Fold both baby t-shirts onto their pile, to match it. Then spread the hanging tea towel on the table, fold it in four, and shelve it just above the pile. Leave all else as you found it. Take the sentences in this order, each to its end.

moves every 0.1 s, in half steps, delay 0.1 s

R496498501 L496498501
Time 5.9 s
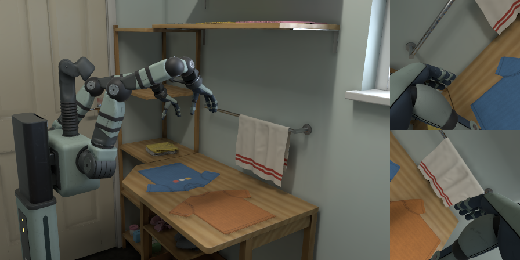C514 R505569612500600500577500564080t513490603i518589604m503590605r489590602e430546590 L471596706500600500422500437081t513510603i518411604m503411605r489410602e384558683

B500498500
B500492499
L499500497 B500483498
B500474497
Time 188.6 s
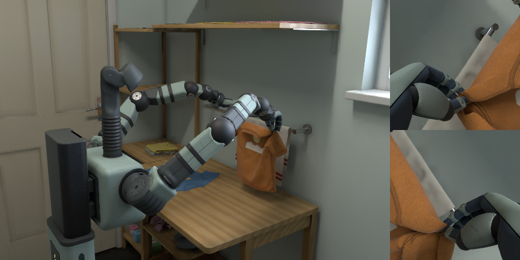C514 R578589625524591535552458575000t513537602i519548605m504546604r490543602e517570531 L551589666541591510412542479000t514464603i518451605m504452605r490457602e440567646

R512510508 L511510512
R509512505501502498500 L508512509498498499500
R506512502500502500500 L503514503498498499500
R501518498499502502500 L498516499499498502500
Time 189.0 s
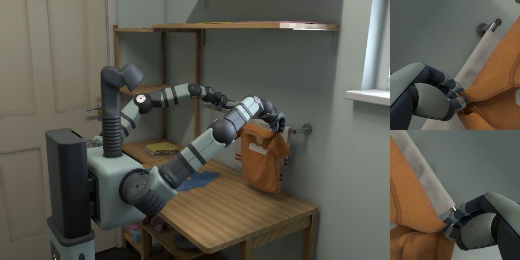C514 R582591627524591534552458574000t513537602i519548605m504546604r490543602e518571535 L554591668541591510412542478000t514464603i518451605m504452605r490457602e443570646

R493520496497502503500 L494520498500498506500
R486528491492500504500 L487528494499500508500
R480534489492500506500 L481534487497500509500
R477540486491500508500 L475538485497500509500
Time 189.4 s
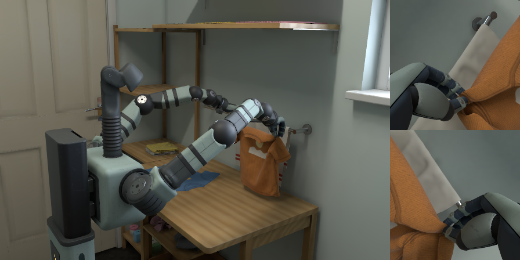C514 R581596626522592532554461575000t513537602i519548605m504546604r490543602e519572534 L553596668537592510411539477000t514464603i518451605m504452605r490457602e443571646

R474540485491500508500 L474540483497500509500
R474538483489500507500e508508488 L474538483496500511500
R474534483489500507500 L474536483498500512500e497504509
R474532483489500507500 L474534483497500514500
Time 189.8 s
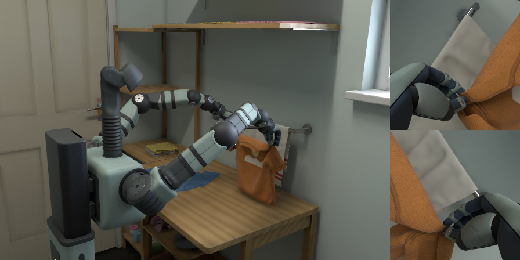C514 R576605623518595525556469577000t513537602i519548605m504546604r490543602e520573531 L548605665531595507408531476000t514464603i518451605m504452605r490457602e440570649

R472532482489500509500 L472532482495500513500
R470530481489500509500 L470528481495500513500
R469528481489500509500 L471528480497500514500
R469528481489500509500 L471530480497500514500
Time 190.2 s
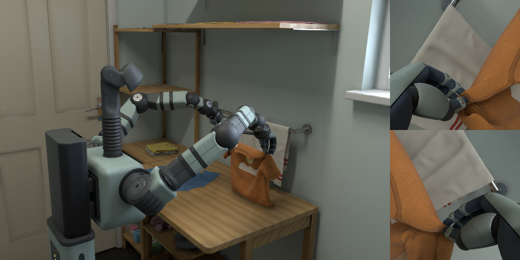C514 R571612619512598518557479579000t513537602i519548605m504546604r490543602e520572529 L543612661521598505406522476000t514464603i518451605m504452605r490457602e439569650

R469528481489500509500 L469530479497500514500
R469528479489500509500 L469528479495500513500
R467528480489500509500 L467528478495500515500
R467528480489500509500 L467528478497500516500
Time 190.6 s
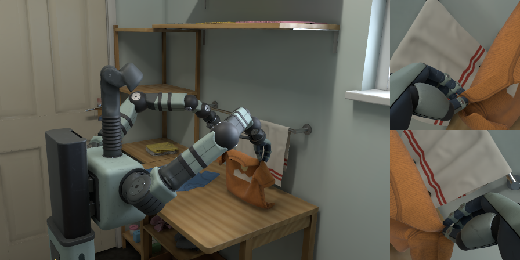C514 R565619615506599509558489581000t513537602i519548605m504546604r490543602e520572527 L537619656511599503404512475000t514464603i518452605m504452605r490457602e437568650

R467528480489500509500 L467528478497500514500
R467528478487500508500 L469528479497500514500
R467528478487500508500 L469528479495500515500
R467528480486500510500 L469530479494500517500
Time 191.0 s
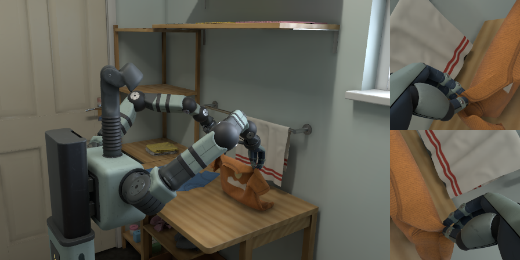C514 R558625611499600501559500581000t513537602i519548605m504546604r490543602e520571526 L530625652501600500403501475000t514464603i518452605m504452605r490457602e436568650

R469528481486500510500 L469528479496500518500
R469528479486500510500 L467528478496500518500
R467526478486500510500 L469528479497500516500
R467526480486500510500 L467528478497500516500
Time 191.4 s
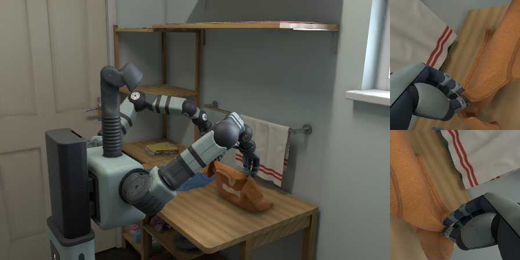C514 R551632606492599490558512580000t513537602i519548605m504546604r490543602e519571526 L523631647488599497404488475000t514464603i518452605m504452605r490457602e437568649

R467526480486500510500 L469528479495500515500m500505498e509510503
R467526480486500510500 L469526479495500515500e509510503
R469526481486500510500 L469526479497500516500e511508499
R469526481489500509500 L469526479497500516500
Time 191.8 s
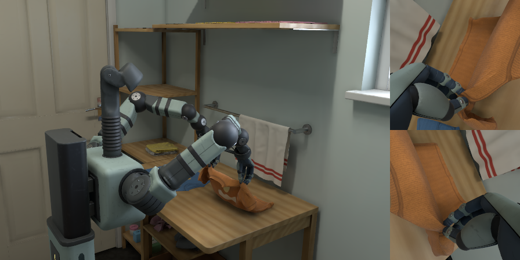C514 R544637602485597480557525578000t513537602i519548605m504546604r490543602e519571527 L517637643477597494406476476000t514464603i518452605m503452605r490457602e438569650

R471524480489500509500 L471524480495500515500
R470522481489500509500 L471524480495500515500
R470522481489500509500e508510509 L473522480497500514500
R472522482489500509500 L473522480497500514500
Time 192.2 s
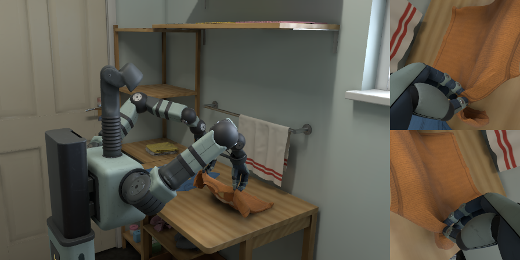C514 R538643597479594472555535576000t513537602i519548605m504546604r490543602e519571528 L511643638466594491409465477000t514464603i518452605m503453605r490457602e439569649

R472522482489500507500 L472522482498500512500
R472520482489500507500 L472520482496500511500
R472518484491500508500 L474518483496500511500
R475518485492500506500 L476518483497500509500
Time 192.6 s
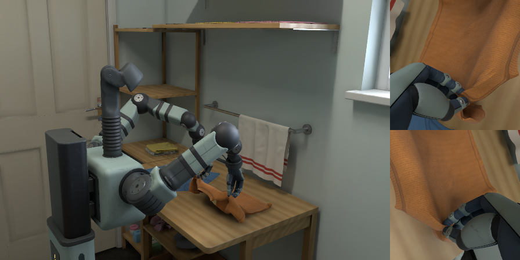C514 R532648593474590465553544573000t513538602i519548605m504546604r490543602e521573529 L505648634458590489413456478000t514464603i518452605m503453605r490457602e441570649

R475518485492498506500 L476518483499500510500
R477516486492500506500 L477516486499500510500
R477514486492500506500 L477516486497500509500
R479514487494500504500 L479514487497500508500
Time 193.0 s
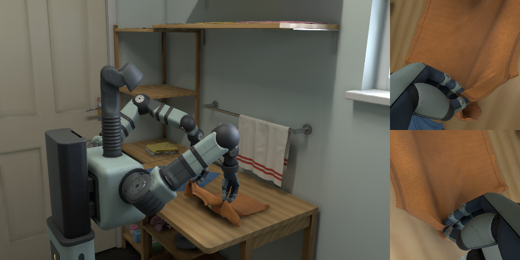C514 R528652590470586459550551570000t513538602i519548605m504546604r490543602e521574530 L500651631451586488416449478000t514464603i518452605m503453605r490457602e442571649

R479512487494500504500 L481512487497500508500
R481510487494500504500 L481512487497500508500
R484510490494500504500 L482512490498500506500
R489506494 L489506494499500504500
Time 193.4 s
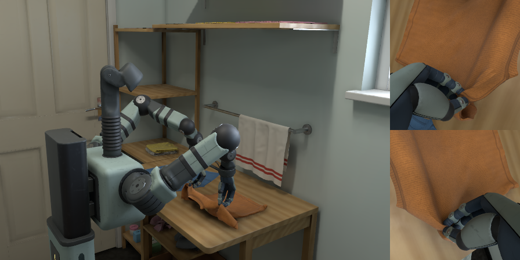C514 R524654588467583456549555568000t513537602i519548605m504546604r490543602e521574531 L497654629447583486419445479000t514464603i518452605m503453605r490457602e443572649

hold
hold
hold
hold
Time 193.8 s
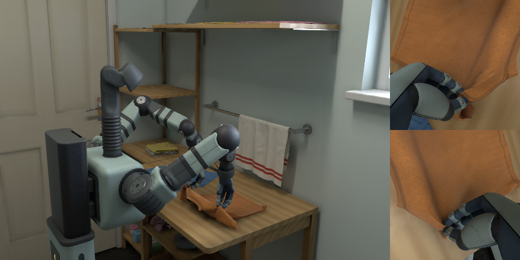C514 R522655587466582454548557567000t513537602i519548605m504546604r490543602e522575531 L495655628445582485421443480000t514464603i518452605m503453605r490457602e443572649

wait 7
R497506497501500498500 L497506497501500498500
R498514495 L495512496501500496500
R496518492503500497500 L494516494502500494500
R497518490506500496500 L494518494502500494500
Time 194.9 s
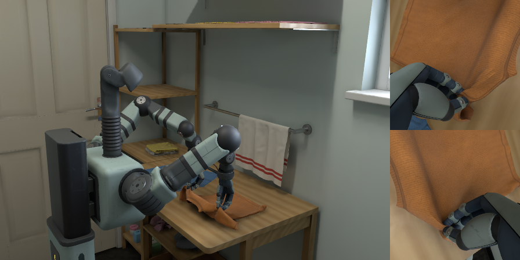C514 R522657586467582454548557567000t513537602i519548605m504546604r490543602e522575531 L495657627446583486420444480000t514464603i518452605m503453605r490457602e443573650

R497520490506500496500 L494522494502500494500
R495522490504500495500 L494522494502500494500
R494522492504500495500 L491522495502500494500
R492522493506500496500 L489520494503500492500
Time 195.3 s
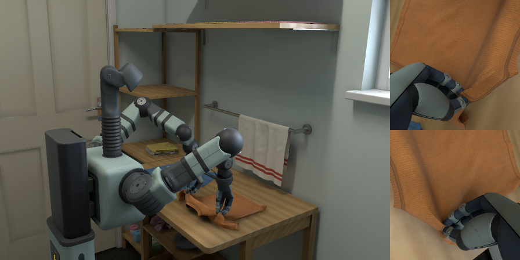C514 R522662585470585457550552569000t513537602i519548605m504546604r490543602e524577528 L494662626449585487417448479000t514464603i518452605m503453605r490457602e443574651

R490520492509500492500 L489520494504500489500
R490518492514498490500e512518477 L487518494505500485500
R487514494514498490500 L487516494504500482500
R487514494513500492500 L487514494503500484500
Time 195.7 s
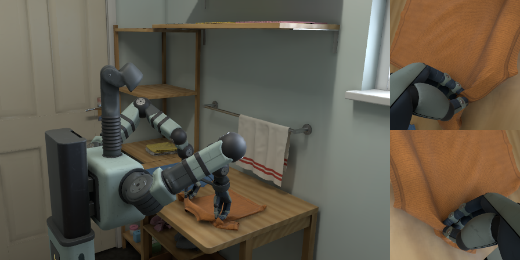C514 R521666583475590464552544573000t513537602i519548605m504546604r490543602e526579524 L492666625457590490413456477000t514464603i518452605m503453605r490457602e441576654

R487512494511500491500 L487514495505500487500e492510516
R489512494511500491500 L486512497505500487500
R489508496511500493500 L488508498502502488500
R489506496508500494500 L491504497501500490500
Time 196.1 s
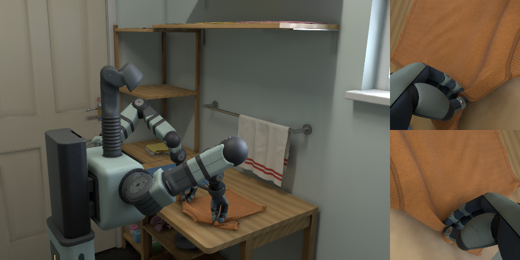C514 R519669583480594472555534576000t513537602i519548605m504546604r490543602e527581520 L490669624467594492409466476000t514464603i518452605m503453605r490457602e439577657

L494502498502500494500
hold
R498500499 L498500499
hold
hold
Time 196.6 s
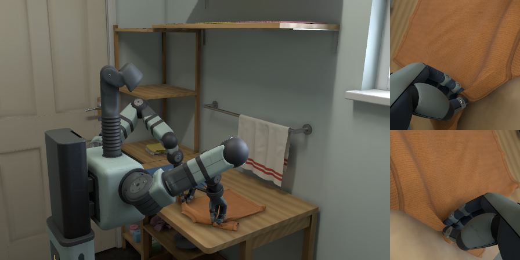C514 R518670582482595475556531577000t513537602i519548605m504546604r490543602e527582519 L490670624470595493408469476000t514464603i518452605m503453605r490457602e438577658

hold
hold
R496498499505500498500 L496498499502500494500
R495498496508498494500t501507497i498492497m500499499r500502500 L492498497501502490500t500492497i499507497m500503499r500498500
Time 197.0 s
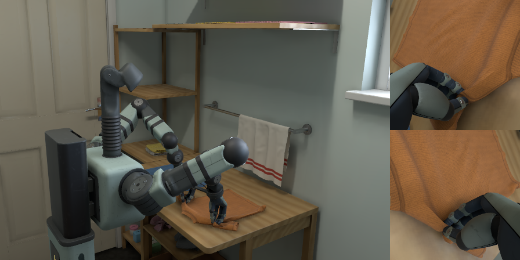C514 R518670582482595475556531577000t513537602i519548605m504546604r490543602e527582519 L490670624470595493408469476000t514464603i518452605m503453605r490457602e439577658

R493498496508498494500t500496501i499499499m500503501r500506500 L492498497501502490500t499502500i499501499m500499500r500494500
R495498496508498494500t500492502i499501500r500507500 L492498497501502490500t499507502i499499500m500498501r500493500
R497498497508498494500t500488502i500505500m500507501r500509500 L494498498503502491500t499511501i499495500m500494500r500492500
R495498496508498494500t500491502i500503501m500503501r500503500 L494500498503502491500t499508502i500496501m500497501r500496500
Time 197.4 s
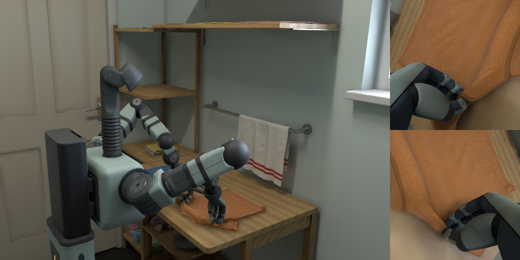C514 R517670582486597481556524580003t513533604i518548605m504548605r490548602e527582517 L489670623477597494405477477004t513468604i518452605m503451605r490451602e437577659

R495498496508498494500t500493500i500505500m500505500r500505500 L496500499501502490500t499507501i500495501m500495500r500495500
R496498499509498492500t500499500i500501500m500501500r500501500 L496498499501502490500t500502500i500498500m500499500r500498500
R498498499509498492500t500497500i500504500m500504500r500505500 L496498501503500491500t500504500i500496500m500496500r500495500
R499496497508500494500t500499500i500502500m500501500r500502500 L496498501504500489500t500499500i500500499m500500499r500499500
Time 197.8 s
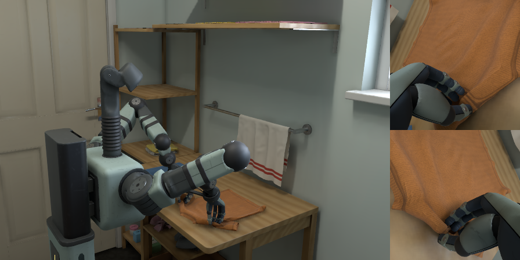C514 R517670582491599487555516582014t513525604i518552605m504553605r490553602e527583514 L488670623484599496404484478016t513475605i517447606m503447605r490446602e436577659

R497496497508500494500t500496500i500505500m500505500r500505500 L496498501502502488500t500503500i500497500m500497500r500497500
R497496497508498494500t500494500i500507500m500506500r500506500 L496496501501502490500t500505500i500495500m500494500r500495500
R499490497508498494500t500494500i500506500 L495490502501502492500t500506500i500494500r500494500
R501482496508500494500m500504500 L496482505503500492500
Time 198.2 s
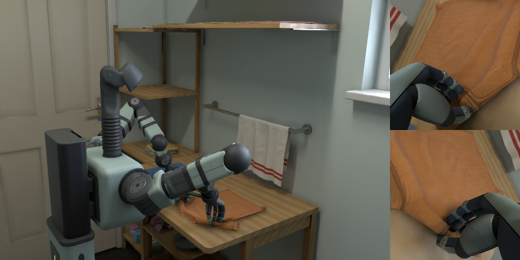C514 R517669581495600493555509583025t513521604i518558605m504558605r489559602e527584511 L488669624492600498403491479024t512479605i517442605m503442605r490442602e434577660

R504470493508500496500 L496470507503500492500
R507462492506500496500 L493462508503500492500
R509460492506500496500e491500463 L494460511501500492500
R509462492506500496500e494510462 L494462513501500492500
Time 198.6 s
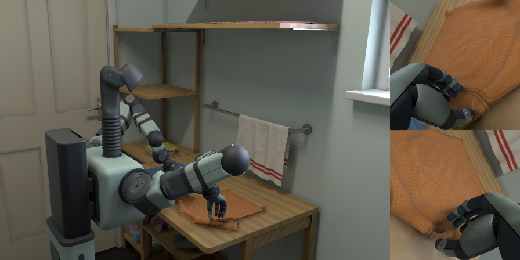C514 R519663580499600498556502583030t513518604i518561605m504561605r489561602e526583505 L487663625497600500402497479030t512482605i517440605m503439605r490439602e429574661

R511466491e495510466 L495466515
R511470491 L497470516
R513472492 L499472516
R515474493500500500500 L498472518
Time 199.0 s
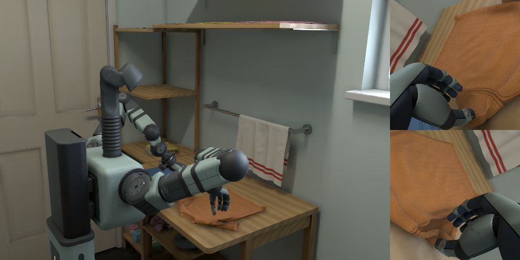C514 R521656578500600500556500583030t513518604i518561605m504561605r489561602e524584498 L487656629500600500402500479030t512482605i517440605m503439605r490439602e421572663

R518474491 L495474520
R518476491 L495476521
R518476491 L497478522
R520476490 L498476525
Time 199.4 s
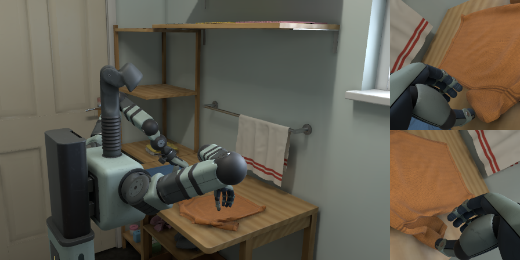C514 R525651577500600500556500583030t513518604i518561605m504561605r489561602e522585493 L487651633500600500402500479030t512482605i517440605m503439605r490439602e415571664

R523478489 L499478527
R522482491 L498480525
R513488494 L499488516
hold
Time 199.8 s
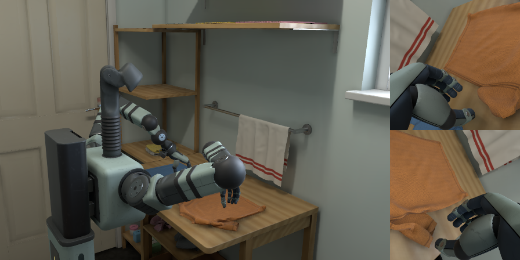C514 R530647575500600500556500583030t513518604i518561605m504561605r489561602e521586488 L487647638500600500402500479030t512482605i517440605m503439605r490439602e409572666

hold
R498500499
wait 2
B504498500
B514491500
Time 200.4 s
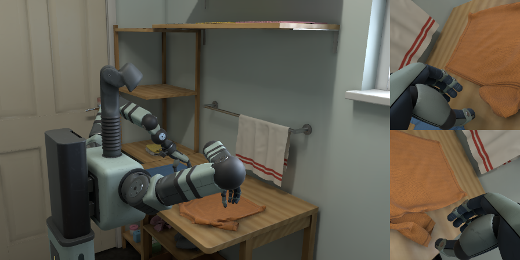C514 R530647575500600500555500583030t513518604i518561605m504561605r489561602e521586488 L487647639500600500402500479030t512482605i517440605m503439605r490439602e408572666

B525483500
R509504499 B531479500
B527482500
L499498497 B515490500
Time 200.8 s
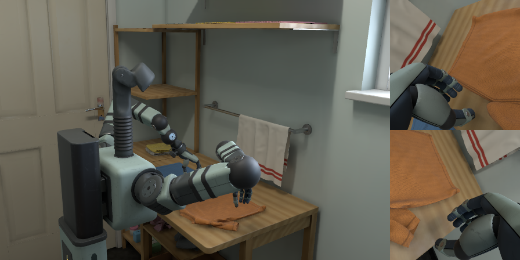C514 R544647575500600500555500583030t513518604i518561605m504561605r489561602e531586488 L500647639500600500402500479030t512482605i517440605m503439605r490439602e419572667

hold
hold
hold
hold
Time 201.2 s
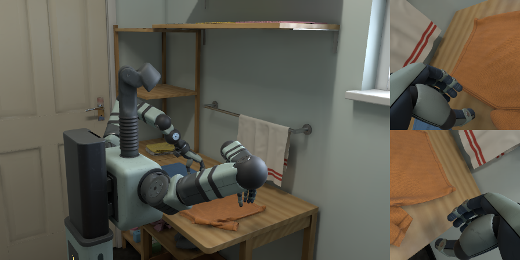C514 R544646575501600500555499583030t513518604i518561605m504561605r489561602e536586488 L500646639501600500402501479030t512482605i517440605m503439605r490439602e423572667

hold
hold
hold
hold
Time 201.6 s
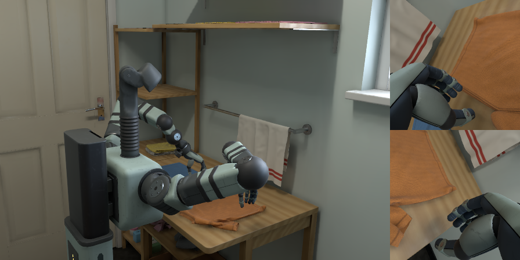C514 R546647575500600500555500583030t513518604i518561605m504561605r489561602e536586488 L502647639500600500402500479030t512482605i517440605m503439605r490439602e423572667

hold
hold
R490500509500496500500 L507500504500504500500
R481498519500492500500 L514500509500510500500
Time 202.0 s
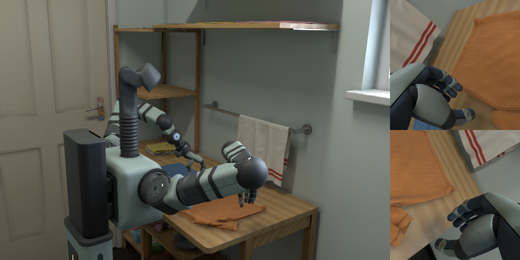C514 R545647575500600500555500583030t513518604i518561605m504561605r489561602e536586488 L502647639500600500402500479030t512482605i517440605m503439605r490439602e423572667

R474498527500490500500 L518500515500514500500
R471498530500488500500 L521500518500516500500r500501500
R468498531500488500500 L523500519500516500500
R467500533500486500500 L524500517500518500500t500499500i500501500m500501500
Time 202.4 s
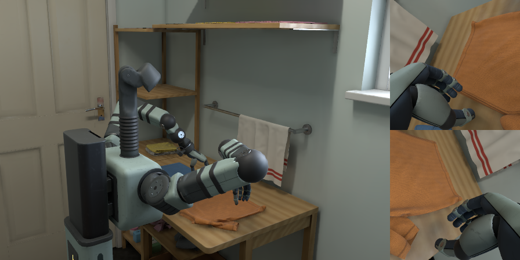C514 R540647581500600500548500587030t513518604i518561605m504561605r489561602e536583493 L506647642500600500401500490030t512482605i517440605m503439605r490439602e424575668

R465500534500486500500 L526500517500518500500
R464500538502484501500 L528502518501520498500
R463500540502484501500 L528502518501522498500
R460500541500484500500 L527504520500522500500m500501500r500501500
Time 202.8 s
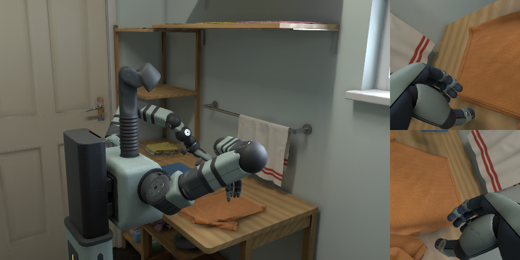C514 R533647589500600500539500592030t513518604i518561605m504561605r489561602e537579501 L512647646500600500400500504028t512481605i517440605m503440605r490440602e425578670

R460500541500482500500 L529504520500522500500
R460502543500482500500 L530504519500524500500t500499500i500501500
R460502543500482500500e506498551 L530504519498524499500
R458502543500482500500 L528506518498524499500r500501500
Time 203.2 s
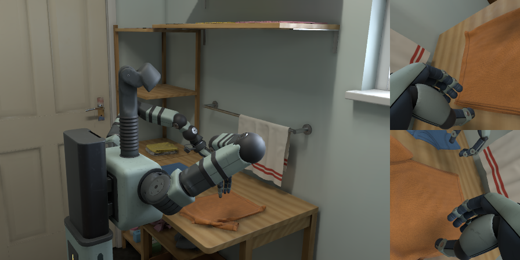C514 R525647598500600500526500596030t513518604i518561605m504561605r489561602e538576511 L519648651500600500402500521027t513481605i517441605m503441605r490441602e429580671

R457502545502480501500 L526508517500524500500
R457502545502480501500 L526506515500524500500t500499500i500501500m500501500
R460504543500480500500 L525506515500524500500
R460504543500482500500 L525508515501526498500
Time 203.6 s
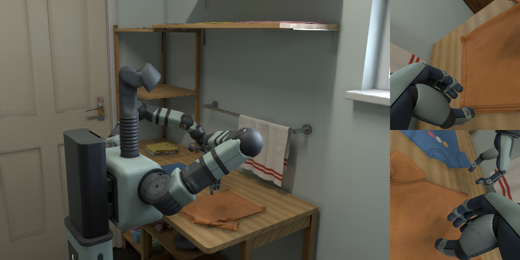C514 R516648608500600500512500599030t513518604i518561605m504561605r489561602e538575522 L525650655500600500407500538026t513480605i517442605m503442605r490441602e435583671

R460504543502482501500 L523508514501524498500
R460506543502482501500 L521510512500522500500
R460510541500484500500 L520512511500520500500
R462514538500486500500 L518514508500520500500
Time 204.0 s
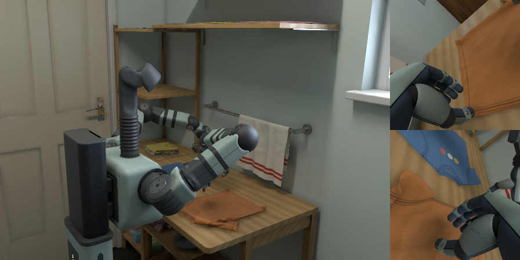C514 R507650617500600500499500600030t513518604i518561605m504561605r489561602e536575533 L530652658500600500416500554025t513479605i517442605m503442605r490441602e441585670

R464516536500486500500 L518518508500518500500
R466518537502488501500e498520550 L517520506500516500500r500501500
R467522535502488501500e498524548 L517522506500516500500
R468524531500488500500 L515522505500516500500
